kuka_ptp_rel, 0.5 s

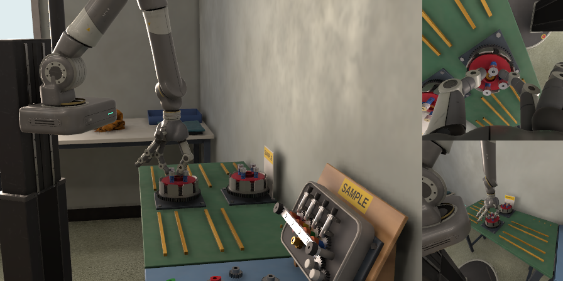R joints -13 32 17 139 -45 16 -109, 357 169 124, 0 0 -100, -99 12 0, 26, tips 0 -26 176, 30 124 158, 0 23 178, -30 124 157. Torso joints 930. Base. Camera 1012 -1365 594, -31 93 -22, 95 32 -1

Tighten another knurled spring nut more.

PTP_REL {A1 -2.95, A2 -0.39, A3 -2.97, A4 -0.01, A5 5.74, A6 -1.07, A7 11.29}
GRIP(0.8)
SET_thumb({thumb_x 0.0, thumb_y 7.7, thumb_z -2.9})
SET_index({index_x 0.0, index_y -3.4, index_z 2.7})
SET_middle({middle_x 0.0, middle_y -11.1, middle_z -4.6})
SET_ring({ring_x 0.0, ring_y -5.1, ring_z 4.1})
